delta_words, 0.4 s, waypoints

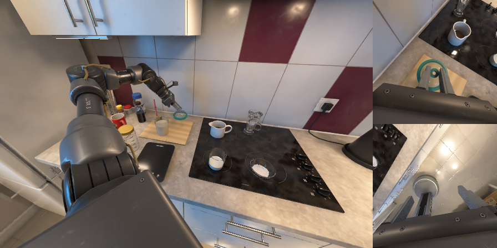R 460 170 -77, 0 100 0, 64 0 -77, 110. L -40 378 678, 62 78 7, 11 0 -99, 21. Base. Head 50 36. Camera 520, 0 59 81, 100 0 0

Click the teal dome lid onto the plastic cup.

R right 0 L left 54 up 46 near 34 ccw 8 close 6 B500500500 E500500
